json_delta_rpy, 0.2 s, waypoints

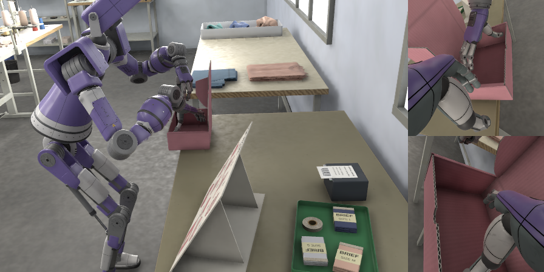R 422 -1 849, 0 0 -100, 58 82 0, 96, tips 15 -36 106, 21 130 107, 4 130 109, -13 131 104. L 386 201 926, -7 -5 -100, -50 87 -1, 53, tips 16 -13 124, 23 -80 126, 6 -80 125, -10 -40 66. Base. Camera 627 -1618 1579, -8 90 -43, 100 6 -5

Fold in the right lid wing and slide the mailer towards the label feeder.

{"right": {"position": {"x": -0.1, "y": -0.5, "z": -0.2}, "thumb": {"thumb_x": 0.0, "thumb_y": -0.9, "thumb_z": 0.1}, "index": {"index_x": 0.0, "index_y": -0.1, "index_z": 0.1}, "middle": {"middle_x": -0.2, "middle_y": 1.0, "middle_z": -0.8}, "ring": {"ring_x": 0.5, "ring_y": -0.1, "ring_z": -0.3}}, "left": {"position": {"x": -7.4, "y": -9.1, "z": -4.1}, "rotation": {"roll": 2.2, "pitch": -3.1, "yaw": -3.1}, "thumb": {"thumb_x": -0.1, "thumb_y": 0.0, "thumb_z": 0.0}, "index": {"index_x": 0.0, "index_y": -0.3, "index_z": 0.4}, "middle": {"middle_x": -0.1, "middle_y": 0.7, "middle_z": 0.1}, "ring": {"ring_x": 0.0, "ring_y": 0.0, "ring_z": -0.4}}}
